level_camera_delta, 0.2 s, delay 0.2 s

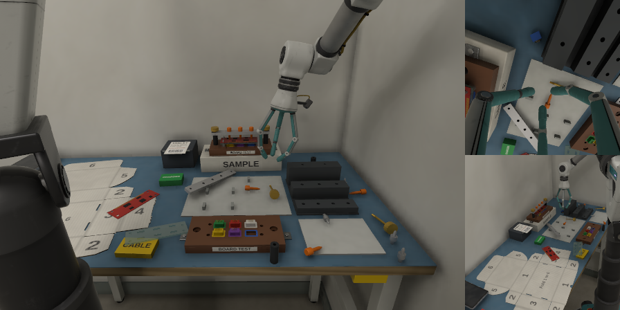R 112 337 744, -19 98 -5, -18 -9 -98, 33, tips 0 -23 199, 20 12 200, -20 12 199. Base. Camera 435, -2 41 91, 100 4 0

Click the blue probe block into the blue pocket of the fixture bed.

R577525545482470518500t500500500i500500500m500500500 B500500500
